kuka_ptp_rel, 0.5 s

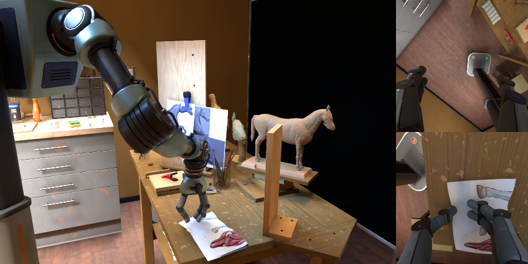R joints -30 45 101 44 -70 46, 255 -432 822, -4 4 -100, 78 -62 -6, 19, tips 0 -18 146, 12 18 147, -12 18 147. L joints 14 125 138 -55 75 -51, 314 326 1297, 0 0 -100, 0 -100 0, 126, tips 0 75 145, 12 -74 147, -12 -74 147. Torso joints 860. Camera -561 -846 1353, 87 42 -25, 43 -90 -1

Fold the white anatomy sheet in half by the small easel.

R: PTP_REL {A1 2.13, A2 -3.52, A3 -3.71, A4 -1.97, A5 -0.06, A6 -3.22}
R: GRIP(14.5)
R: SET_thumb({thumb_x 0.0, thumb_y 0.1, thumb_z -0.2})
R: SET_index({index_x 0.0, index_y -0.3, index_z -0.3})
R: SET_middle({middle_x 0.0, middle_y -0.5, middle_z 0.2})
L: PTP_REL {A1 -0.04, A2 0.05, A3 -0.01, A4 0.02, A5 -0.05, A6 -0.02}
